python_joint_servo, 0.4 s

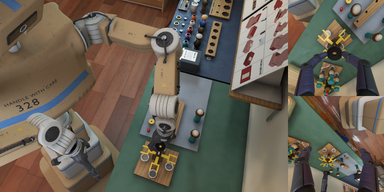R joints 115 1 -108 107 -55 11 34, 325 1 273, 6 21 -98, -97 25 0, 126, tips 0 -74 146, 0 74 147. L joints 104 25 -115 83 -72 14 44, 447 251 220, 0 0 -100, 25 97 0, 37, tips 0 23 146, 0 -31 146. Torso joints 612. Base. Camera 661 -63 1151, -39 38 -84, 66 75 2
right.servo_j([2.005, 0.011, -1.892, 1.869, -0.953, 0.196, 0.587])
right.gripper.move(0.126)
right.move_thumb(0.000, -0.074, 0.146)
right.move_index(0.000, 0.074, 0.147)
left.servo_j([1.808, 0.431, -2.004, 1.453, -1.262, 0.244, 0.764])
left.gripper.move(0.037)
left.move_thumb(0.000, 0.023, 0.146)
left.move_index(0.000, -0.031, 0.146)
torso.move(0.612)
base.move(0.000, 0.000, 0.000)

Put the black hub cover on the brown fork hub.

right.servo_j([2.005, 0.011, -1.892, 1.870, -0.953, 0.195, 0.588])
left.servo_j([1.787, 0.418, -2.013, 1.432, -1.235, 0.234, 0.716])
left.gripper.move(0.022)
left.move_thumb(0.000, 0.018, 0.145)
left.move_index(0.000, -0.024, 0.145)
